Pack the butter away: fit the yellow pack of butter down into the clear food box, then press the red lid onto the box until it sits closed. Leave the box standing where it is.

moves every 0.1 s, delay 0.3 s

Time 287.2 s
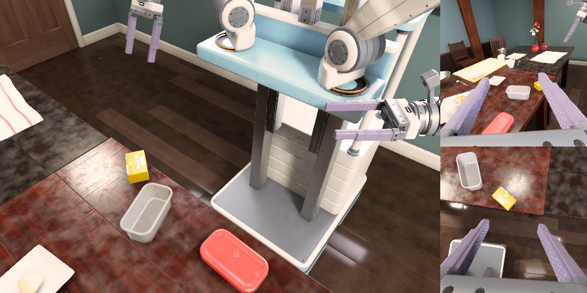C544 R441610456475590464419501559080e514509492 L552600373400507506506503600080e604526388

hold
R499505498500497498500
R499514496500493495500
R497524493500488492500
R496533490499484490500
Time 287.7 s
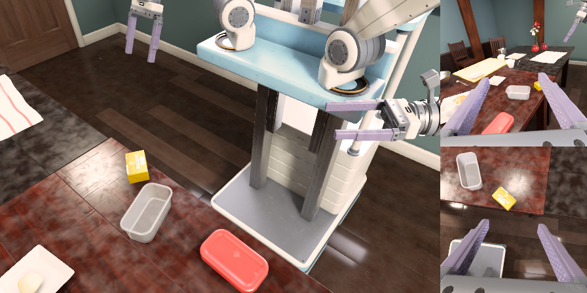C544 R441610456475590464419501559080e514509492 L552600373400507506506503600080e604526388

R495538488497482489500
R494541487495480489500
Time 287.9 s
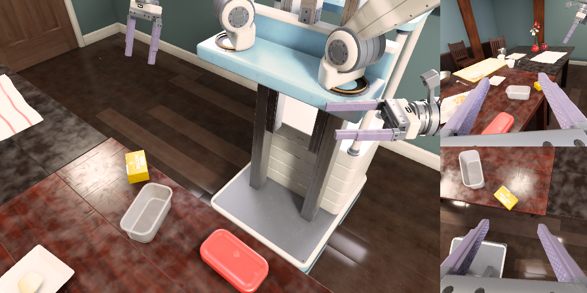C544 R441613455479591464417503556080e511509491 L552600373400507506506503600080e604526388

R494543486493480489500
R493544485491480491500
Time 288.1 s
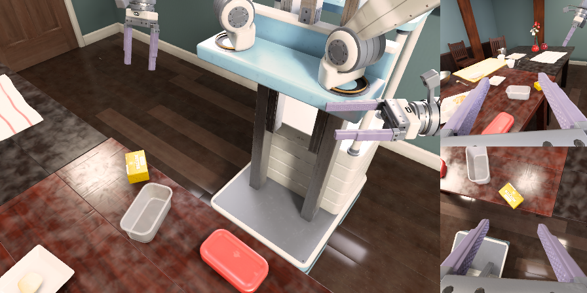C544 R440618453488592462413509548080e502509489 L552600373400507506506503600080e604526388

R493545485489481493500
R492545484486481495500
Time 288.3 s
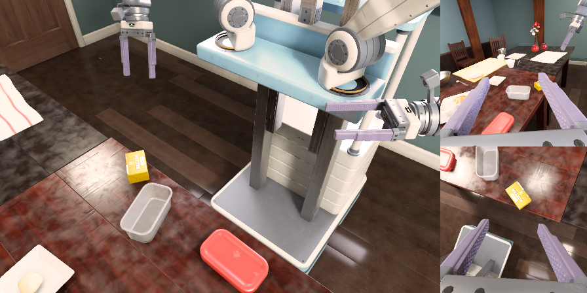C544 R439625451499591459409516537080e490510487 L552600373400507506506503600080e604526388

R491545484484482498500
R490546484483483500500
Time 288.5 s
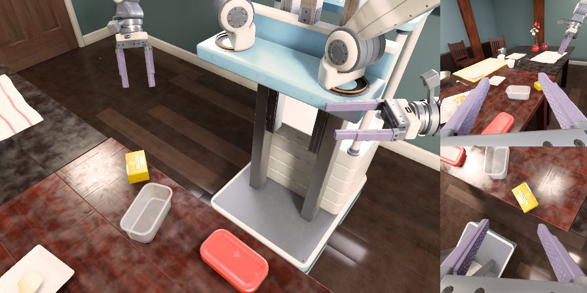C544 R438632448509589454406523526080e477515485 L552600373400507506506503600080e604526388

R490545484482484503500
R490545484482485505500
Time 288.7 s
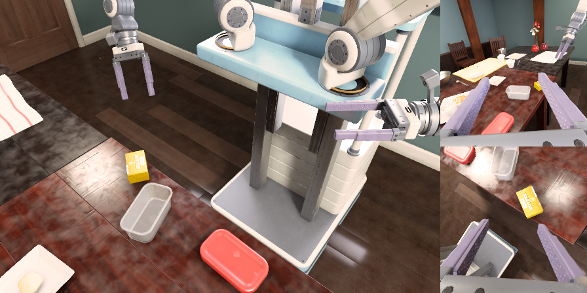C544 R437639446517584449405527514080e465520484 L552600373400507506506503600080e604526388

R489544484481487507500
R489544484481488509500
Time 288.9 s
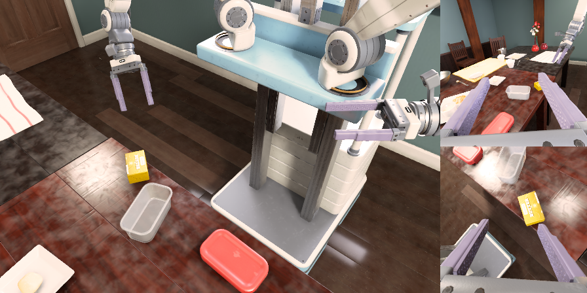C544 R435647443522579443404528502080e455528484 L552600373400507506506503600080e604526388

R489543485482490511500
R489541486483491513500
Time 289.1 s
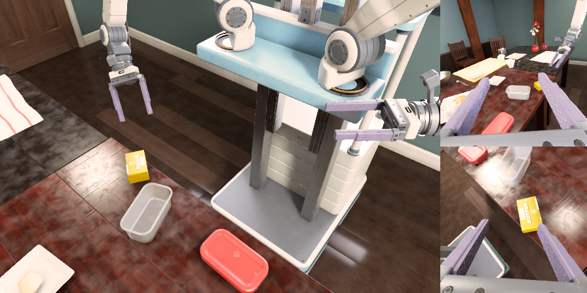C544 R433654441525573437404525491080e446537484 L552600373400507506506503600080e604526388

R490535488485493512500
R492527490488495511500
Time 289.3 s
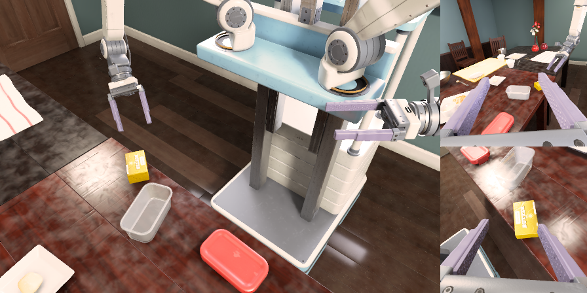C544 R431662438527567431404519482080e438546484 L552600373400507506506503600080e604526388

R495518494492497508500
hold
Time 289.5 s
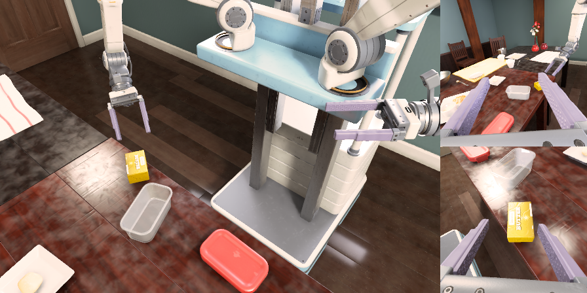C544 R430668436526562426404511476080e433556484 L552600373400507506506503600080e604526388

hold
hold
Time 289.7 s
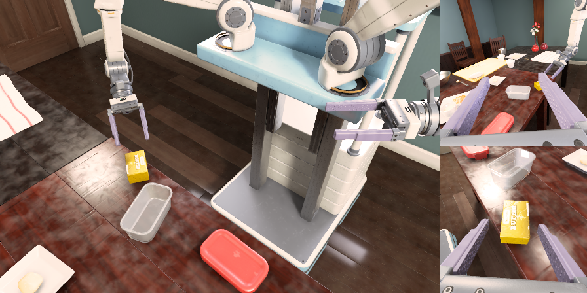C544 R428673434524559423404503472080e430563485 L552600373400507506506503600080e604526388

R500500500
hold
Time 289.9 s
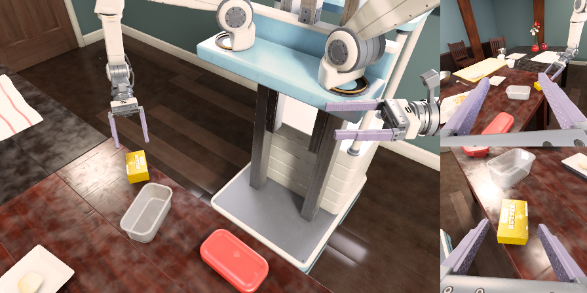C544 R428674433523557422404500471080e429566485 L552600373400507506506503600080e604526388

R500501499
R501507495
R502514491500500499500
R504520488
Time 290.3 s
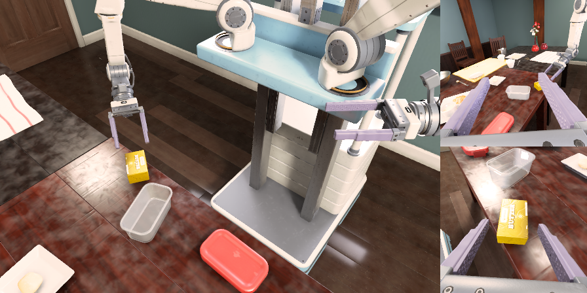C544 R428674433523557421404500472080e429566485 L552600373400507506506503600080e604526388

R504522487
R503521488
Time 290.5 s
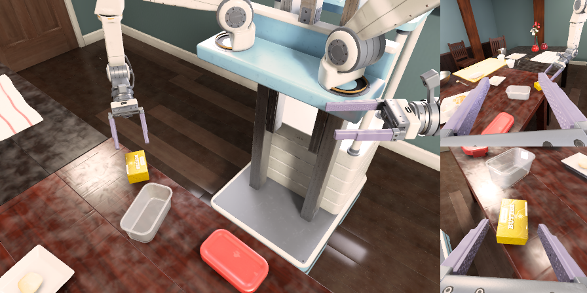C544 R428675433523557421404500472080e429567484 L552600373400507506506503600080e604526388

R503517490500500500496
R502511493
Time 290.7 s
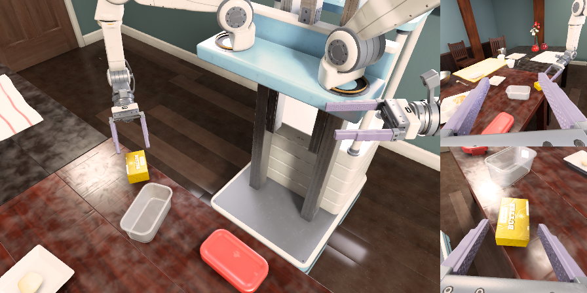C544 R429679431524557421404501471080e428569483 L552600373400507506506503600080e604526388

R501505496500500500496
R500501499
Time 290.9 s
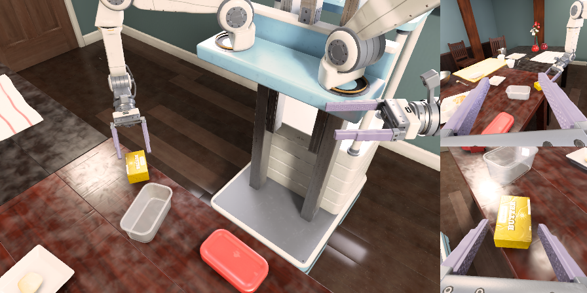C544 R429682429524557421404501471077e428573481 L552600373400507506506503600080e604526388

R500500500500500501496
hold
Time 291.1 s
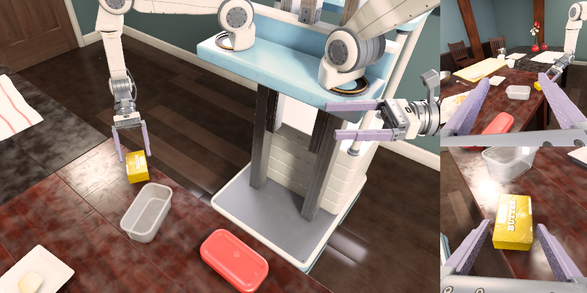C544 R430684428524557421404501471072e427575480 L552600373400507506506503600080e604526388

R500500501500500500496
hold
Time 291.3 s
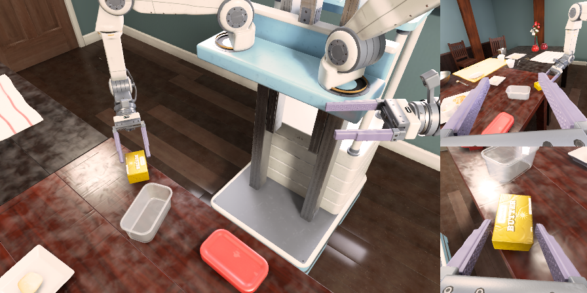C544 R430684427524557421404501471068e427576479 L552600373400507506506503600080e604526388

R500500500500500500496
hold
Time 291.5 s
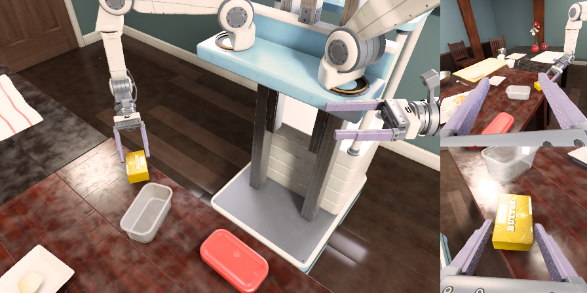C544 R430684427523557421404500471064e427575479 L552600373400507506506503600080e604526388

R500500500500500500496
hold
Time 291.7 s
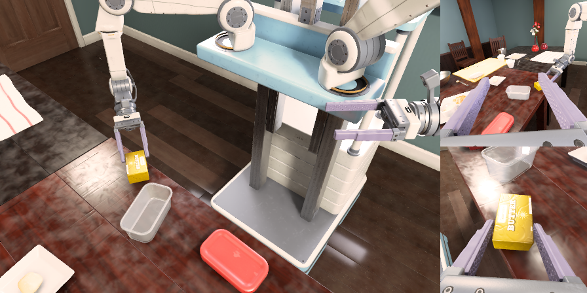C544 R430684428524557421404500471062e427575479 L552600373400507506506503600080e604526388

R500492500500500500496
R500480499
R502467495502502500500
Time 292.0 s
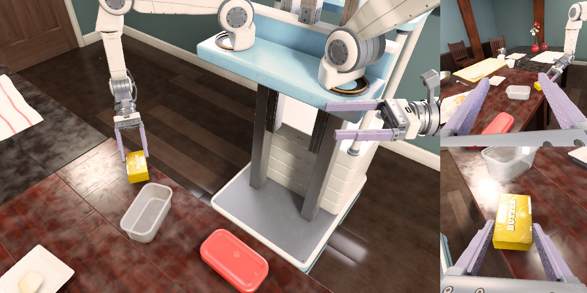C544 R430684428524557422404500471061e427575479 L552600373400507506506503600080e604526388

R506458489505505499500
R510456480510508499500
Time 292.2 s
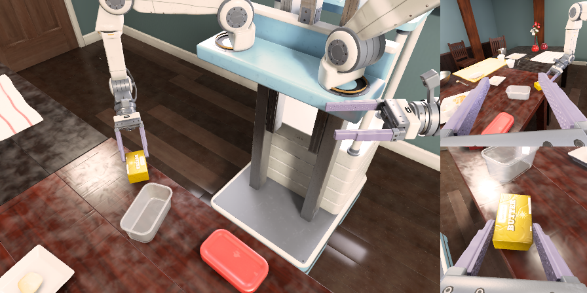C544 R430683428523558422404500472060e427575479 L551600373400507506506503600080e604526388

R515456472514511500500
R519461466517513501500
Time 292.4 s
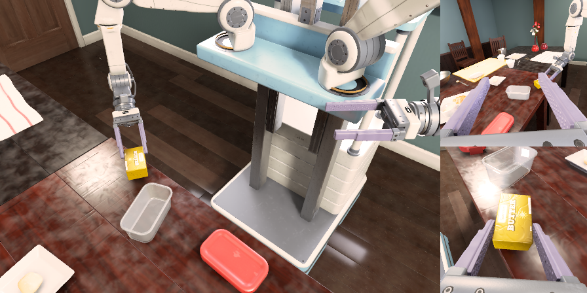C544 R430678427522559422404501473060e428570479 L551600373400507506506503600080e604526388

R522466463517514502500
R523474460517515502500
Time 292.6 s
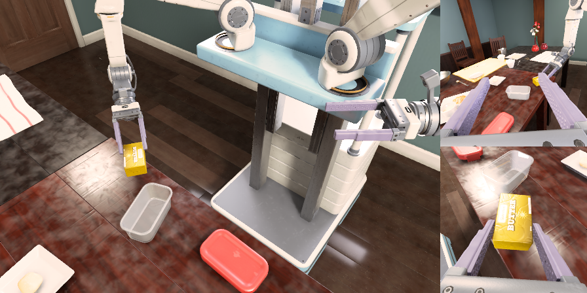C544 R431671423519563425403503477060e432561476 L552600373400507506506503600080e604526388

R524481458516516502500
R525488456516517502500
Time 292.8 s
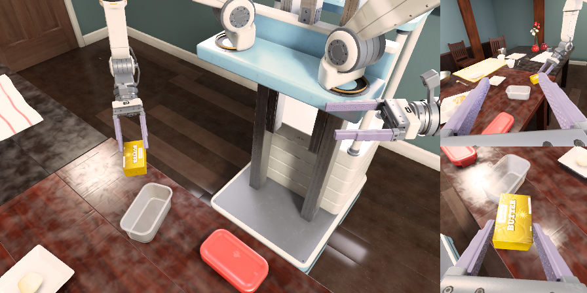C544 R434664418513571430401503485060e439550469 L552600373400507506506503600080e604526388

R526492455515518502500
R526496456513519501500
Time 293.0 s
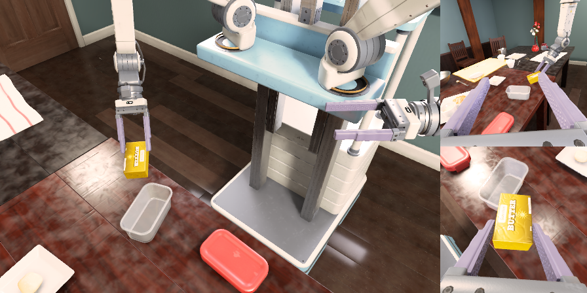C544 R438660411506577437400503494060e448542462 L551600373400507506506503600080e604526388

R525497458510519500500
R522499464508518498500
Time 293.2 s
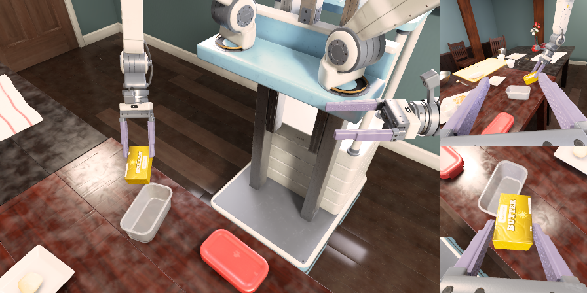C544 R442659404499583444400502504060e457536455 L551600373400507506506503600080e604526388

R517499472505515498500
R511499481503510498500
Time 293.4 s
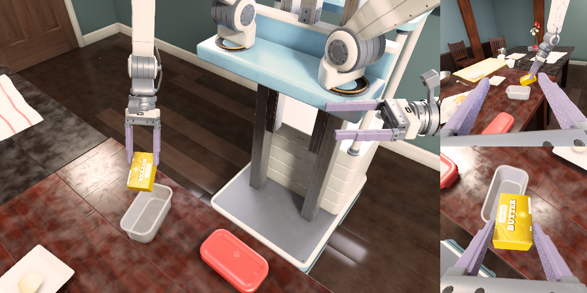C544 R446658397493587451401500515060e466534448 L552600373400507506506503600080e604526388

hold
R503499496500502500500
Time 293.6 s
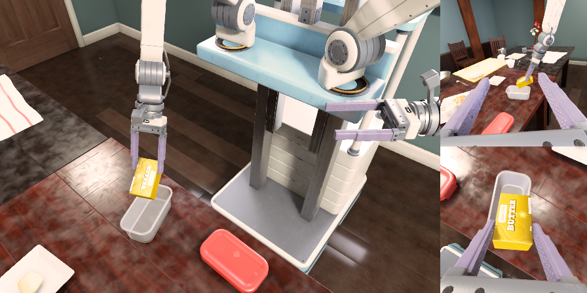C544 R450658391489589456403500525060e472534443 L552600373400507506506503600080e604526388

hold
hold
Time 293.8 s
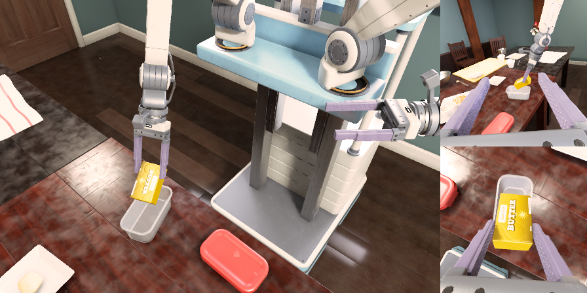C544 R452658388487590459405501531060e476534440 L552600373400507506506503600080e604526388

hold
R500499500500500500500
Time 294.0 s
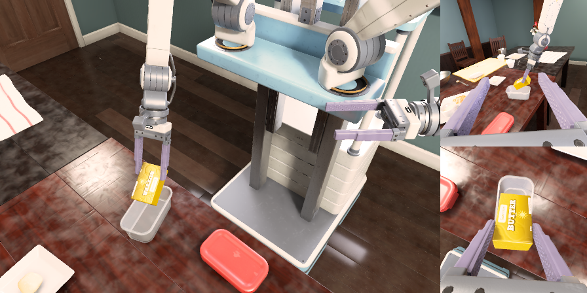C544 R452658387487590459405501531060e476534440 L552600373400507506506503600080e604526388

hold
hold
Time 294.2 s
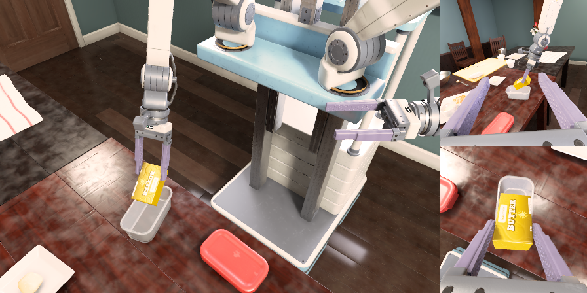C544 R452658387487590459405500532060e477534440 L552600373400507506506503600080e604526388

hold
R496509493501500500500
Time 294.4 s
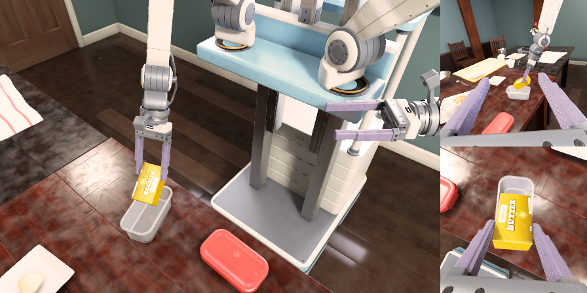C544 R452658387487590459405500532060e477534440 L552600373400507506506503600080e604526388

R493519486502500500500
R491528481
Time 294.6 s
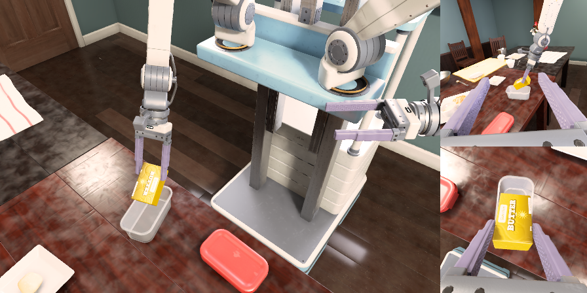C544 R452658387487590459405500532060e477534440 L552600373400507506506503600080e604526388

R491530481502500500500
R493528485
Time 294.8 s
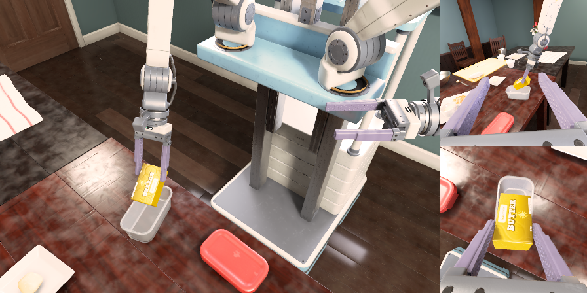C544 R452659386487590460405500532060e476535439 L552600373400507506506503600080e604526388

R495525489
R497522493
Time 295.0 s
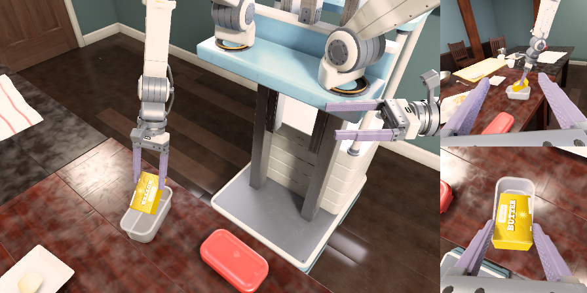C544 R450665383487591461405500532060e475539436 L552600373400507506506503600080e604526388

R498518496
R499512498
